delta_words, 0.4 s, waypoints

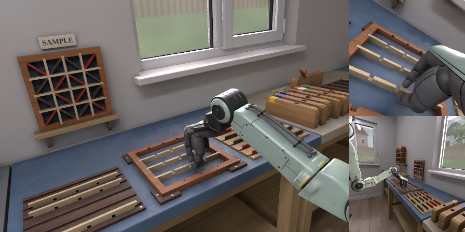R 26 425 683, -11 99 4, -36 -8 93, 5, tips 19 40 149, 21 73 150, 8 54 77, -14 52 68. Base. Camera 449, -3 37 93, 100 9 0

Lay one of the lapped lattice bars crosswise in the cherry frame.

R left 18 up 25 near 4 tipaway 0 open 1t500499500i500500500m500497508r500498510 B500500501
